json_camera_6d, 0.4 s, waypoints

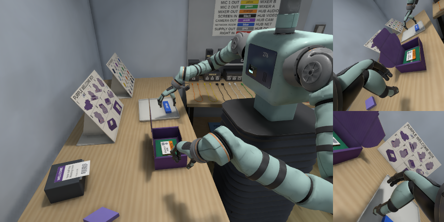R 6 -34 1066, 1 88 48, -99 7 -12, 66, tips 13 0 105, 18 79 105, 4 78 105. L 55 165 598, -6 77 63, 73 46 -50, 27, tips 12 -19 105, 17 -59 105, 4 -59 105. Base. Camera 590, -2 -88 -48
{"right": {"position": [0.006, -0.034, 1.066], "rotation": [0.141, 0.474, -0.869, -0.990, 0.075, -0.120], "gripper": 0.066, "thumb": [0.013, 0.000, 0.105], "index": [0.018, 0.079, 0.105], "middle": [0.004, 0.078, 0.105]}, "left": {"position": [0.055, 0.165, 0.598], "rotation": [0.676, -0.438, 0.593, 0.735, 0.463, -0.496], "gripper": 0.027, "thumb": [0.012, -0.019, 0.105], "index": [0.017, -0.059, 0.105], "middle": [0.004, -0.059, 0.105]}, "base": [0.000, 0.000, 0.000]}

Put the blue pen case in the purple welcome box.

{"right": {"position": [0.000, -0.089, 1.193], "rotation": [0.162, 0.475, -0.865, -0.987, 0.080, -0.141], "gripper": 0.066, "thumb": [0.013, 0.000, 0.105], "index": [0.018, 0.079, 0.105], "middle": [0.004, 0.078, 0.105]}, "left": {"position": [0.055, 0.165, 0.598], "rotation": [0.676, -0.438, 0.593, 0.735, 0.463, -0.495], "gripper": 0.027, "thumb": [0.012, -0.019, 0.105], "index": [0.018, -0.059, 0.105], "middle": [0.004, -0.059, 0.106]}, "base": [0.000, 0.000, 0.000]}
